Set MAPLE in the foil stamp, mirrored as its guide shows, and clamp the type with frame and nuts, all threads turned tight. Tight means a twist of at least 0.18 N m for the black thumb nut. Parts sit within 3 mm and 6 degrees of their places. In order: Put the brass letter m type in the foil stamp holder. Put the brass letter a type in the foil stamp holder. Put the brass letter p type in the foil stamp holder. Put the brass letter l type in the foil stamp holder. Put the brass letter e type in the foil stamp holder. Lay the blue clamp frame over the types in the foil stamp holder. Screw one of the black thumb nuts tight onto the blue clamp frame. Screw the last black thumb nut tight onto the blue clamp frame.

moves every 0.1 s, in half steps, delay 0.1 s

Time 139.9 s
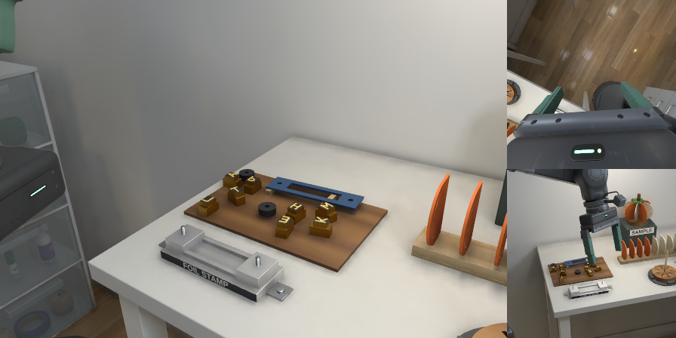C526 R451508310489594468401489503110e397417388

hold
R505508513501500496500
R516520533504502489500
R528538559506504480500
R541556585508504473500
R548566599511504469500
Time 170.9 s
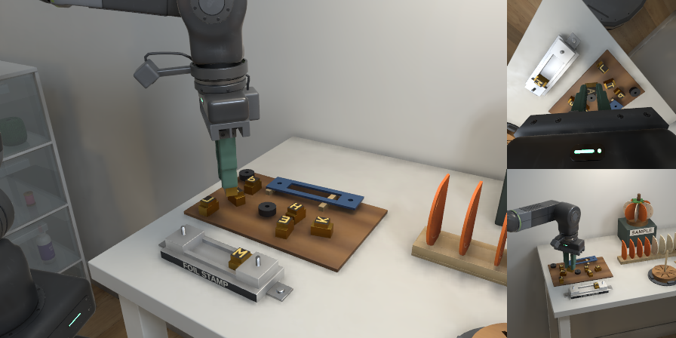C526 R490569381500600501487499599017e403485398

R502500397498594500500
R501500407500584500500
R501506434500560500500
R499512463498534500500
R499512486498514500500
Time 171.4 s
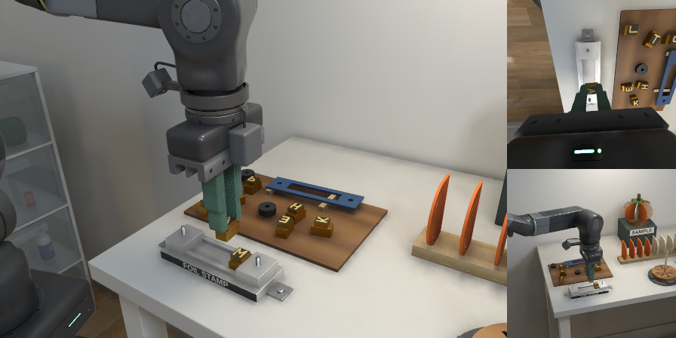C526 R491570358500600501556499583017e408486393

R500508498
hold
R499500502
hold
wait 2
R498508500
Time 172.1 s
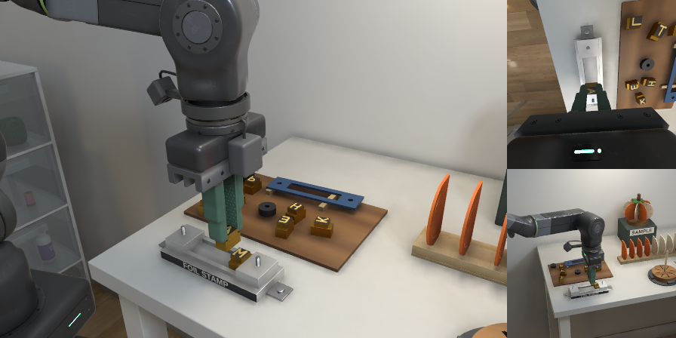C526 R491572357500600500559500581017e410486392

R498516500
R498520500
R500518500
R500516500
R498512500
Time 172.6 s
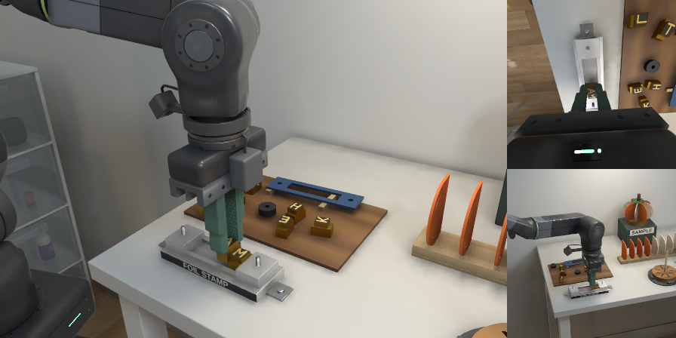C526 R491576357500600500558500581017e411487392

R498510500
R500506500
hold
R500500500
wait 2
R498500500500500500510
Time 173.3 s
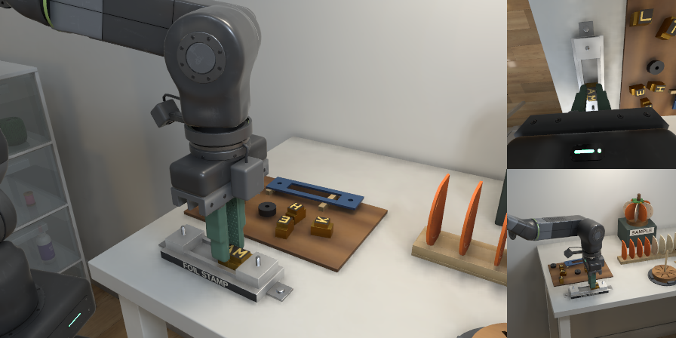C526 R491578357500600500558500581017e412487391

R498500500500500500508
hold
hold
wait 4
R500478502
R500462508500500500504
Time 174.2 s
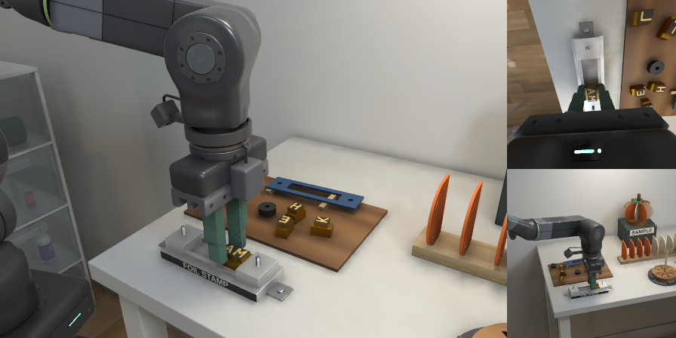C526 R491578357500600500558500581025e412487391

R505466538
R509480572
R515490597
R515496607500498498500
R516500611
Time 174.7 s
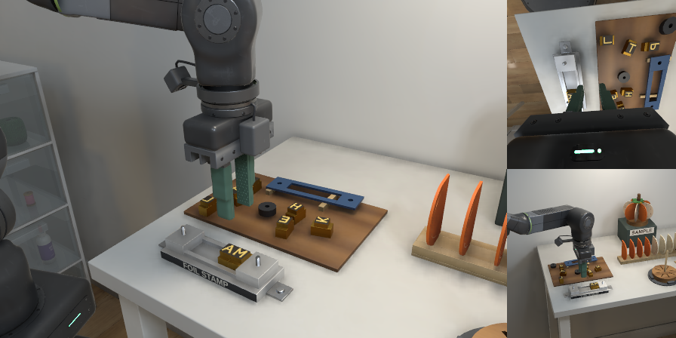C526 R494572373500600500558500581029e409486395

R516500611502498500500
R515500605
R513500596500498500500
R510504568
R505510540
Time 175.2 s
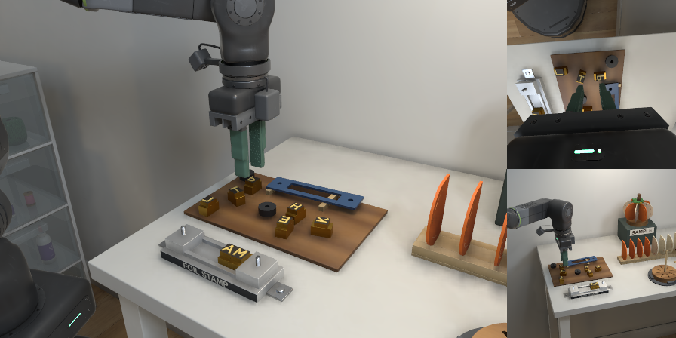C526 R498572401500600499557501582029e409486402

R502510516
R499506504
R500502498502500500500
hold
hold
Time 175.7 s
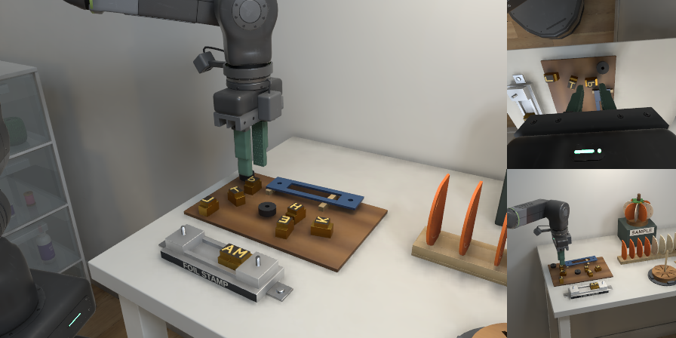C526 R499574404500600500557500582029e410486404

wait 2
R500512500500498500500
R501524498
R501526498
R500522498
R498512500
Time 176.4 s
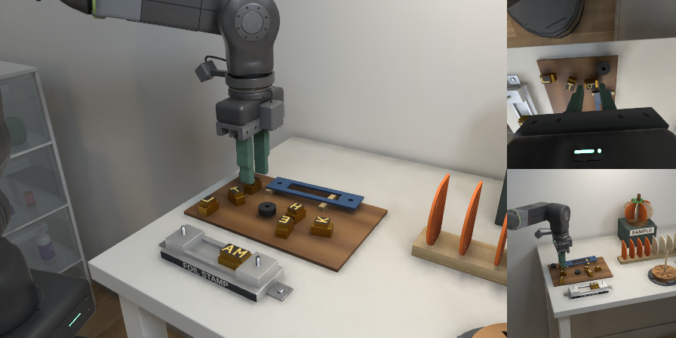C526 R499578404500600500556500583029e412487404

hold
hold
R498498499500500500471
hold
hold
hold
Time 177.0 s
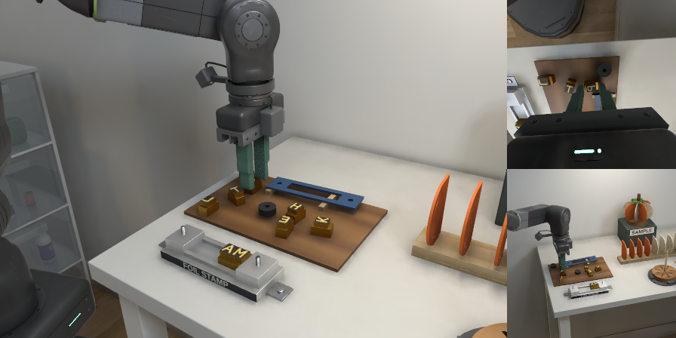C526 R499580404500600500556500583026e413487404

hold
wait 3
R500478500
R500456498500496500500
R495446489500476500500
R492452475500452500500
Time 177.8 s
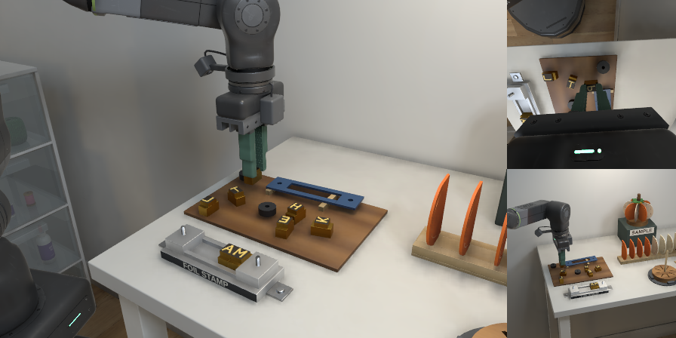C526 R499574403500600500553500585017e411487404

R489470462500426500500
R486488452500406500500
R486498448500396500500
R486500448500394500500
R484500448500394500500
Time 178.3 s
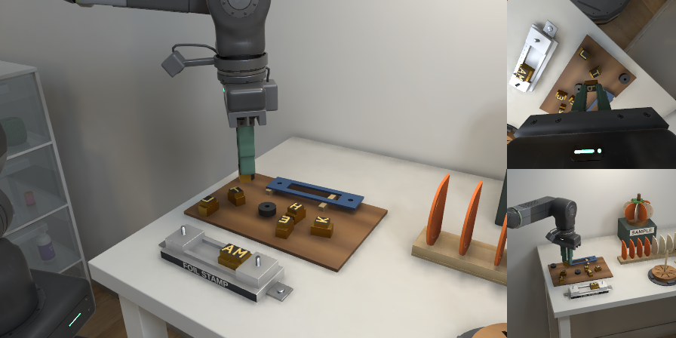C526 R496569392500600501479499598017e408486401

R484498448498394500500
R486498448498394499500
R486500448500394498500
R486500448500394500500
R486498448500394500500
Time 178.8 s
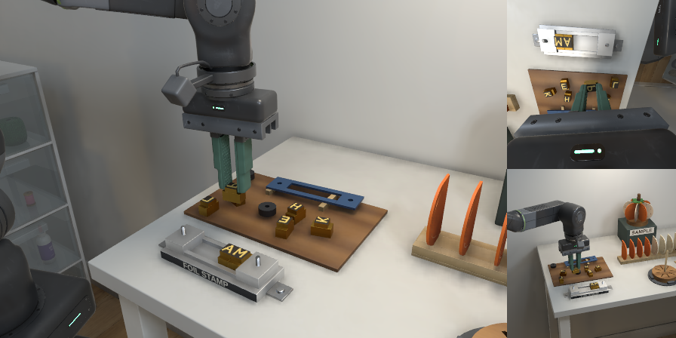C526 R492569378500600500407500537017e405485398

R486498448500394500500
R486498448498394500500
R486500448498392499500
R486500450500398498500
R489506462500420500500
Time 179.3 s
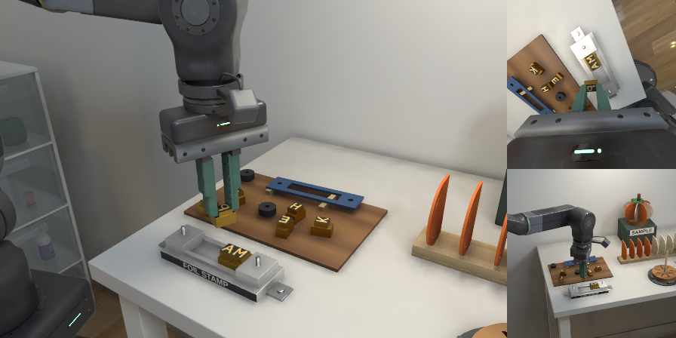C526 R489569364500600500417500444017e405485395

R492512475500446500500
R495512489500472500500
R497508497
hold
hold
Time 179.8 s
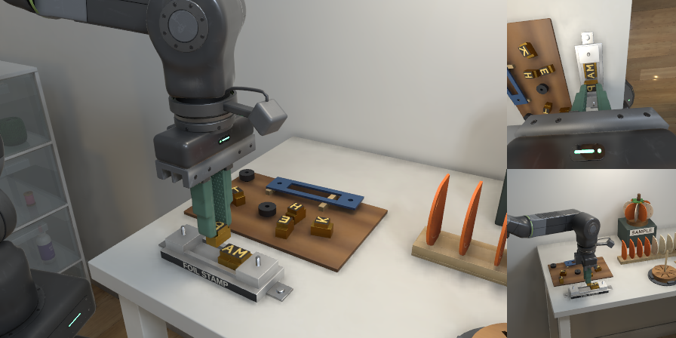C526 R488572359500600500441500419017e406485393

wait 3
R498508500
R496516501
R498520500
R498518500
R498516500
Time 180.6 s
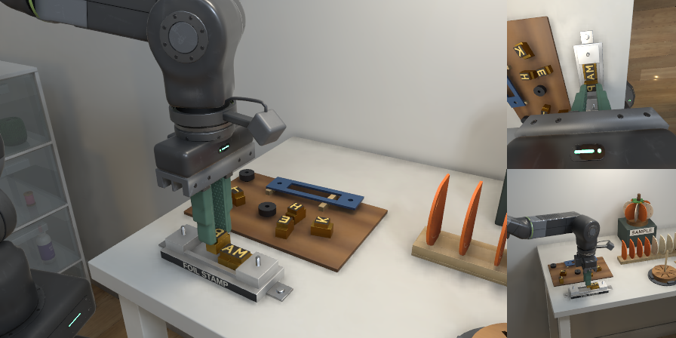C526 R487575359500600500441500419017e407486393

R500512500
R500510500
R500506500
R500502500
R500500500
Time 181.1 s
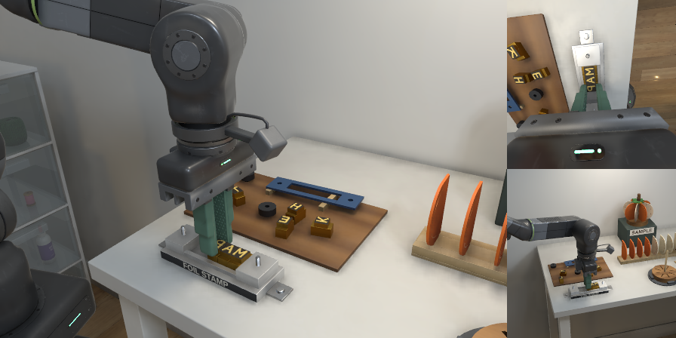C526 R488578359500600500441500419017e408486393

hold
hold
R500500500498498500510
R500500500498498500508
R500500500500500498500
hold
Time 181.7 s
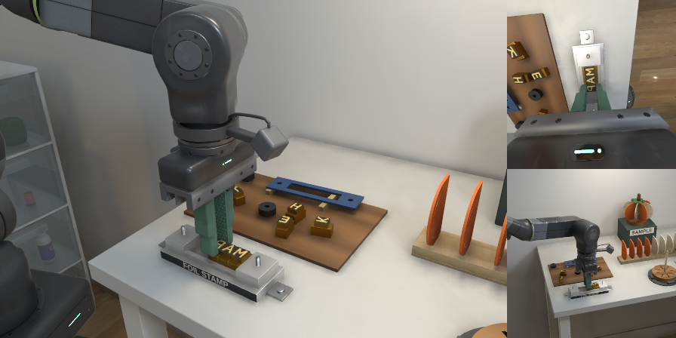C526 R488578359500600500441500419020e408486393

hold
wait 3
R497476505500500500504
R495456515
R488464554500498500500
R479484593
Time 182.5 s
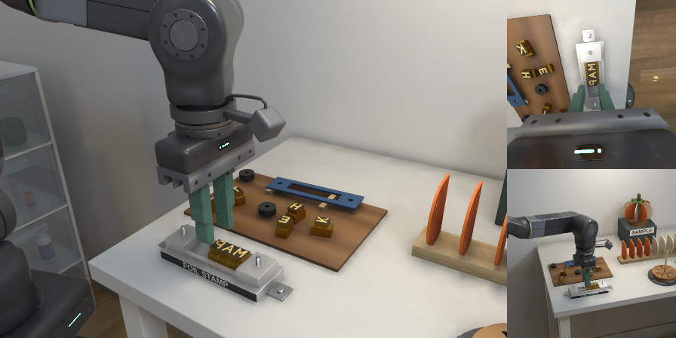C526 R487573362501600500441500419025e406485394

R474496615500498500500
R474498615500496500500
R480504587
R488510554
R495512524
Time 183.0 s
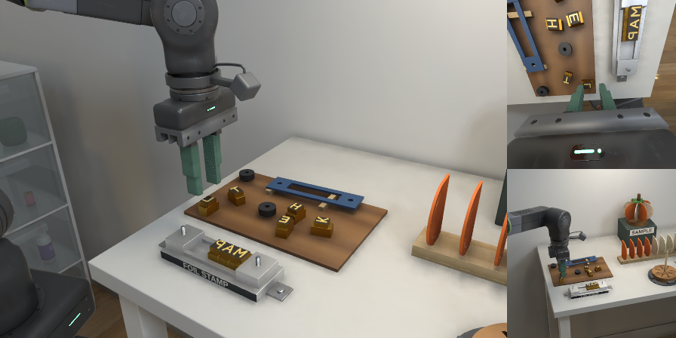C526 R482572388501600499443499418029e395483399

R498508507
R500504500
hold
hold
hold
hold
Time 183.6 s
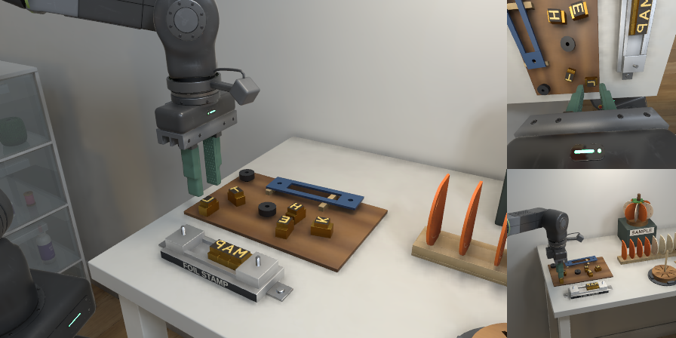C526 R481574390500600500443500418029e395483399

R500512500500504500500
R500524500500506500500
R500526500
R498520500500502500500
R498512500
hold
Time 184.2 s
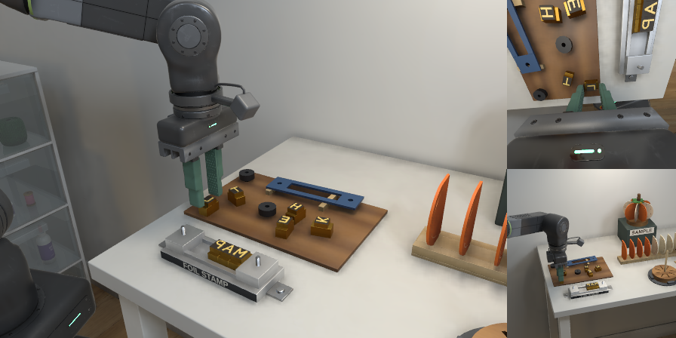C526 R482579390500600500441500419029e397484399

hold
R500498500500500500471
hold
hold
hold
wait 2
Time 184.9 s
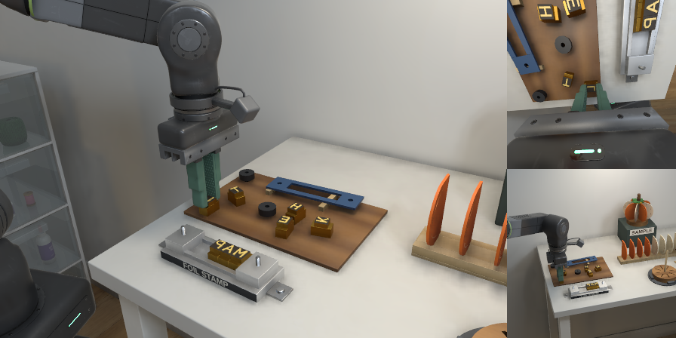C526 R482580390500600500441500419017e397484399

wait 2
R498480499
R499460496
R501448487
R501450471
R506468437
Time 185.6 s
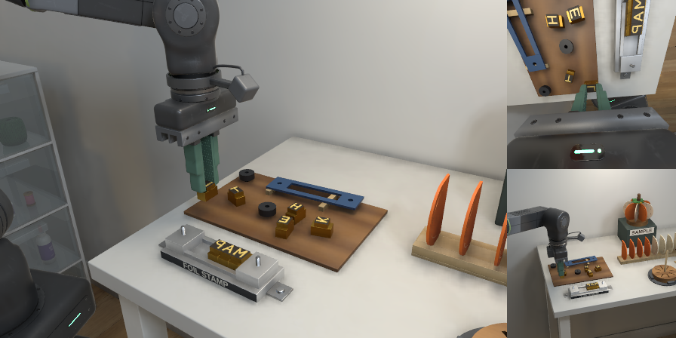C526 R482571388500600500441500419017e395483399

R509488409
R508500397500498500500
R506502404500498500500
R504506431
R503514462
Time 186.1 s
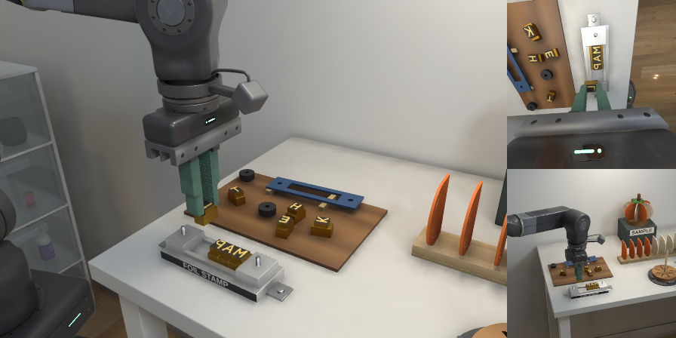C526 R484569365500600501441501419017e400484396

R501512485
R499508496
hold
hold
hold
hold
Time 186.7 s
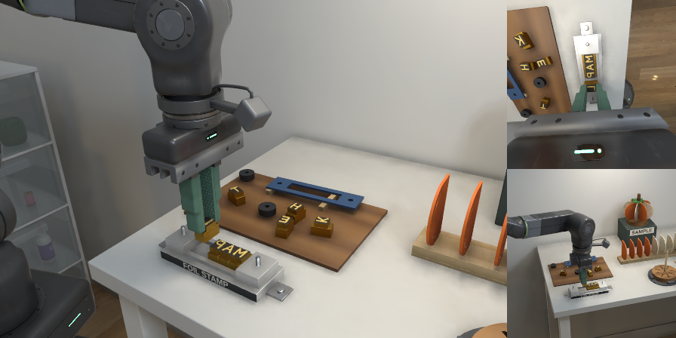C526 R484572362500600500441500419017e402485394

hold
R500508500
R500518500
R500522500
R500518500
R500514500
R498512499
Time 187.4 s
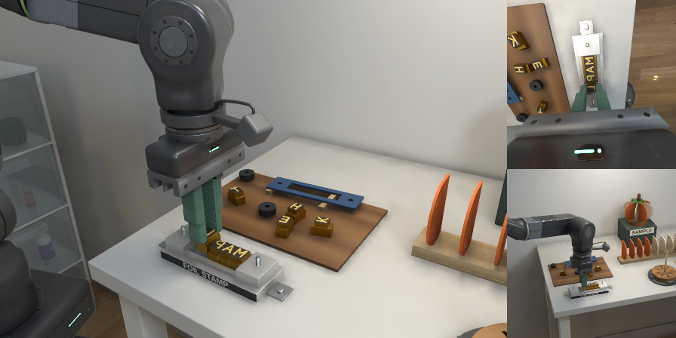C526 R484576362500600500441500419017e404485394

R498510499
R500506500
R500502500
R500500500
hold
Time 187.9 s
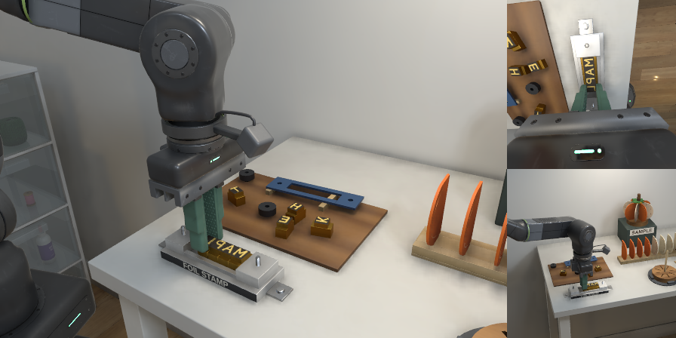C526 R485578362500600500441500419017e405485394

hold
R500500500500500500510
R500500500500500500508
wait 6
R500478502
R508460506500498500497
